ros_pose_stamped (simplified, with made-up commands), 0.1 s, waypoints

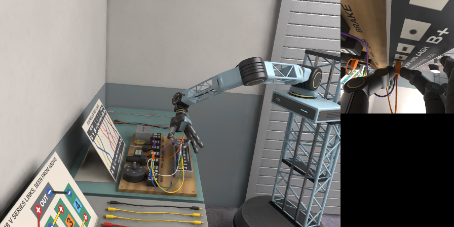R 808 -14 906, 29 71 -64, -95 30 -10, 5, tips 0 -15 174, 30 95 177, 0 13 177, -30 108 171. Base. Camera 1511 1387 1612, -39 -86 -32, -92 38 8
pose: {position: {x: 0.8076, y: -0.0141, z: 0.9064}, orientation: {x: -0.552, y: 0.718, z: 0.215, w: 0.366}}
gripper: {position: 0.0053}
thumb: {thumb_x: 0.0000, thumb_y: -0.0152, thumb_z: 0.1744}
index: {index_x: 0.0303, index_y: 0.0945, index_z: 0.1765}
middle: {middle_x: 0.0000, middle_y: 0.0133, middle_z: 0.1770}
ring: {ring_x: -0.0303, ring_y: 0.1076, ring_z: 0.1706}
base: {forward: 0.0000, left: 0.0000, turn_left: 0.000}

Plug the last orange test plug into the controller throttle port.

pose: {position: {x: 0.8086, y: -0.0136, z: 0.9088}, orientation: {x: -0.552, y: 0.716, z: 0.216, w: 0.369}}
gripper: {position: 0.0000}
thumb: {thumb_x: 0.0000, thumb_y: 0.0050, thumb_z: 0.1648}
index: {index_x: 0.0303, index_y: 0.0944, index_z: 0.1766}
middle: {middle_x: 0.0000, middle_y: -0.0195, middle_z: 0.1591}
ring: {ring_x: -0.0303, ring_y: 0.1082, ring_z: 0.1699}
base: {forward: -0.0007, left: 0.0000, turn_left: 0.000}
